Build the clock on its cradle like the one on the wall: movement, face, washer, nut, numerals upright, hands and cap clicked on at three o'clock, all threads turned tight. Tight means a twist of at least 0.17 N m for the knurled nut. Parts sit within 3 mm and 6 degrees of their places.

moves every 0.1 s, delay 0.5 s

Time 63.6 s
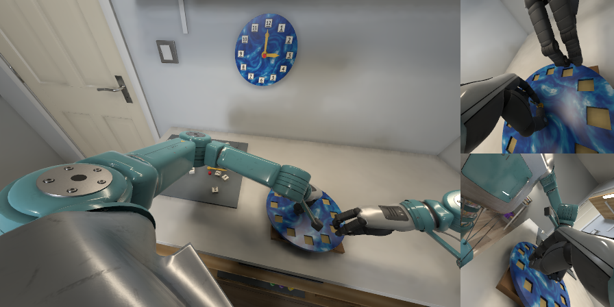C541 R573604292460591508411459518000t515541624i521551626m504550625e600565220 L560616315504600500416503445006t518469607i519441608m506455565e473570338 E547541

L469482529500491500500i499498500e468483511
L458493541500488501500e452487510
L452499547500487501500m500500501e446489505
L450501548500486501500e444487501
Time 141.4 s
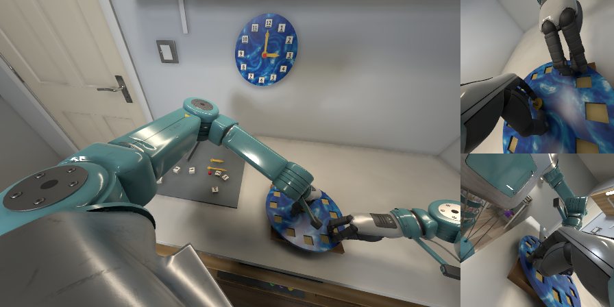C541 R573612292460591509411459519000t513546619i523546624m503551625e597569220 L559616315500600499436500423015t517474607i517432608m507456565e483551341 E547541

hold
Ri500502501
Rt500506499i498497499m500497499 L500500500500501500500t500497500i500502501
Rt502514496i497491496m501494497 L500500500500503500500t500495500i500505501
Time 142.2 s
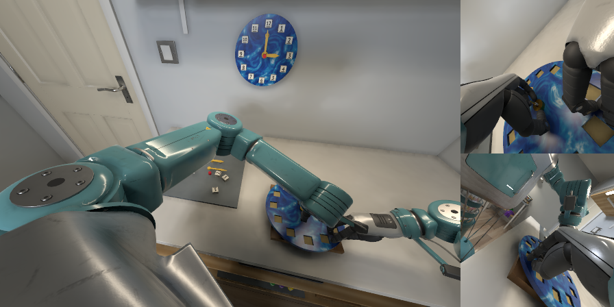C541 R573613292460591509411459519000t512543620i525549625m503551625e597569221 L558616315500600500471500404015t517474607i517432608m506456574e494555335 E547541

Rt503513495i497496497 L501501501500549500500t500497498i500502498m500500499
Rt504512495 L500501500499557500500t501493497i501504497m500500497e459483517
Rt503509497i497497499m501493497 L500501499499557500500
Rt501501500i498501501m501496499 L501500499499549499500t500496499m500500497e477481508
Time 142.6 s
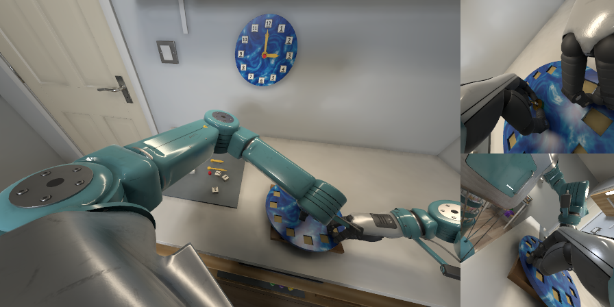C541 R573613292460591509411459519000t513548620i524543623m503551626e597569221 L558616315500600500454500411011t517473607i518437608m506456574e490554337 E547541

Rt500493502i499504502m501498499 L501500498499541500500i501506498m500500497e494477503
Rm501498500 L500500498499536500500m500500497e503473500
L500500498499533500500m500500497
Ri501502501 L500500499500529500500i501506497m501500497
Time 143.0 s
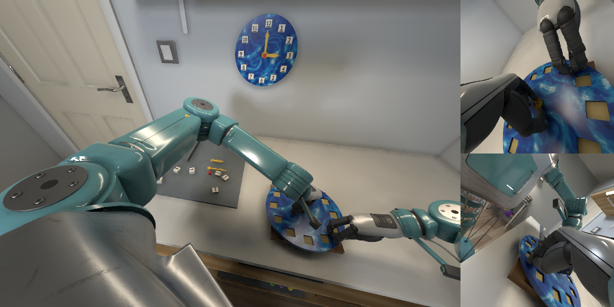C541 R573613292460591508411459519000t513550620i523545624m503551625e597569220 L559617315499600500403499477008t518470605i518437607m506456571e475547344 E547541

Rt500495501m500498499 L500501499500526500500m501500497e502510500
Ri501503501 L499501498500526500500m500500497e497528501
Ri501503501m500499500 L499501498499530501500m500500497e499539499
L499501498499539501500m500499498e509541494
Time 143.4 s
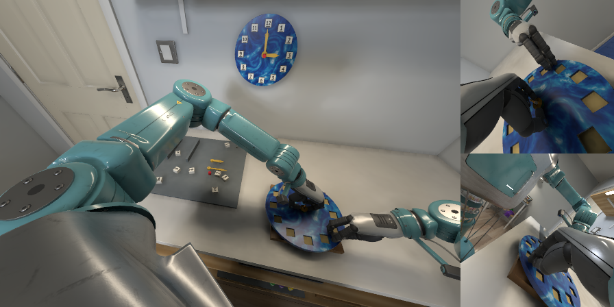C541 R573613292460591509411459519000t512547621i522547624m503551626e597569220 L559616315500600500404500528008t517469606i518436608m506456567e475537344 E547541

Rt499495501 L498501498499547501500m500499498
Ri502503501 L498500498499553501500i501507497
Ri502504501 L497500498500556501500
L497501498500558501500e552502472
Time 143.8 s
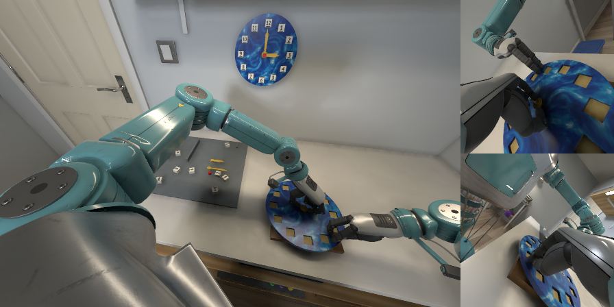C541 R573612292460591509411459519000t512547620i523547625m503551625e597569220 L560616315500600501420500560008t517469606i518436608m506456564e475545344 E547541

L497501499499558501500
L496500500500547501500e542494471
L496500500500534502500e528494478
L496500501500519502500t502498499e515497487
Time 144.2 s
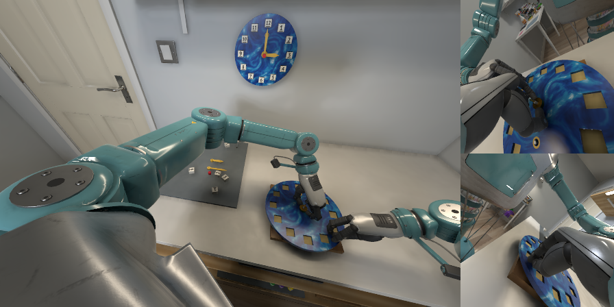C541 R573612292460591509411459519000t512545620i524547625m503552626e597569220 L560616314501600501492499600008t517469606i518436608m506455562e489554337 E547541

Rt501501501i500502501m501497499
Rt502509497i499496498m501494497
Rt504516494i498491496m501491496
Rt504515494i498490495
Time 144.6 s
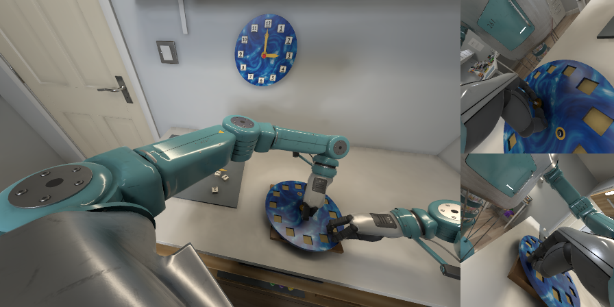C541 R573612292460591509411459519000t511544620i523547624m503552626e597569221 L560616314501600499551500586009t516469606i518436608m506455562e507553326 E547541

Ri497493497
hold
Rt503512495
Ri496495497m502492496 Li501505498
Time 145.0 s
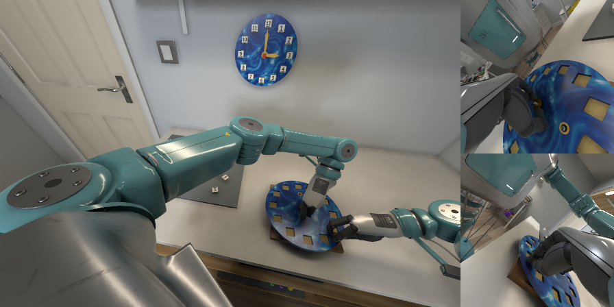C541 R573612292460591509411459519000t513548620i524543623m503552626e597569221 L560616314501600499553500585009t516470606i518436608m506455562e509553324 E547541

Rt503512496i496494497 L497499502500497501500t500499499i500502499
Rt502506498i497498498m502494496 L498499502500494501500t500501500i500499500
Rt501498501i499502501m501496498 L497499502500489501500
Rt501493502i500504502m500497499 L498499501500482500500t500503500i500499499
Rt500493501m500497499 L499500501500467500500t500503500i500499499
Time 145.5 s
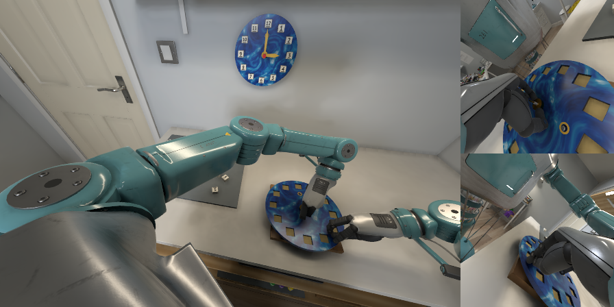C541 R573612292460591509411459519000t513550620i523544623m503552626e597569221 L560616314500600500553500585009t516470606i518436608m506455562e509553324 E547541

Ri501502501 L499500501500451501500t500503500i500498499e456501530
Ri501503501 L499500501499443500500
L499500500499442500500i500498500e447494527
Rt500495502i502504502m500498500 L500500499499447500500
